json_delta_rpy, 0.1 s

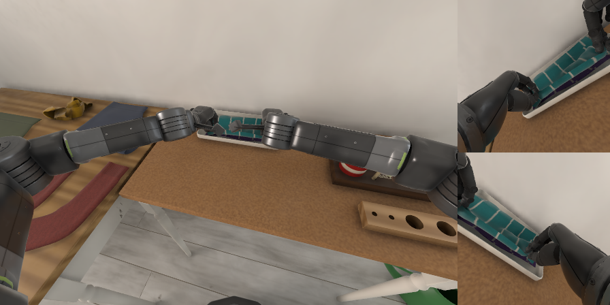R 660 5 43, 33 3 -94, 94 4 33, 0, tips 13 39 125, 25 47 125, 5 50 126, -10 43 56, -22 42 51. L 652 192 37, 33 -4 -94, -94 8 -34, 0, tips 20 -54 120, 23 -66 125, 6 -52 123, -10 -43 56, -22 -42 51. Base. Head 12 36. Camera 183 19 453, 66 16 -73, 20 -98 -4

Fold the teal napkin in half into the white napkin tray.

{"right": {"position": {"x": -0.3, "y": -0.2, "z": -0.7}, "rotation": {"roll": -0.2, "pitch": -0.2, "yaw": 0.0}}, "left": {"position": {"x": -0.2, "y": 0.3, "z": -0.7}, "rotation": {"roll": 0.0, "pitch": -0.2, "yaw": 0.0}}}
